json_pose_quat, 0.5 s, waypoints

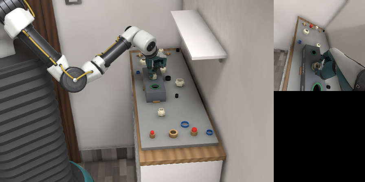R 528 -332 94, 0 -1 -100, 89 46 0, 9, tips 16 30 124, 16 65 125, 6 43 72, -9 40 64, -21 39 58. Base. Camera -231 -1314 796, 47 70 -54, 82 -58 -3
{"arm": {"position": [0.528, -0.332, 0.094], "rotation": [0.004, 0.519, 0.855, -0.003], "gripper": 0.009, "thumb": [0.016, 0.030, 0.124], "index": [0.016, 0.065, 0.125], "middle": [0.006, 0.043, 0.072], "ring": [-0.009, 0.040, 0.064], "little": [-0.021, 0.039, 0.058]}, "base": [0.000, 0.000, 0.000]}

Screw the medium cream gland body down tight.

{"arm": {"position": [0.527, -0.331, 0.095], "rotation": [0.000, 0.867, 0.498, 0.001], "gripper": 0.000, "thumb": [0.017, 0.046, 0.119], "index": [0.018, 0.050, 0.120], "middle": [0.006, 0.043, 0.066], "ring": [-0.010, 0.040, 0.059], "little": [-0.021, 0.039, 0.054]}}
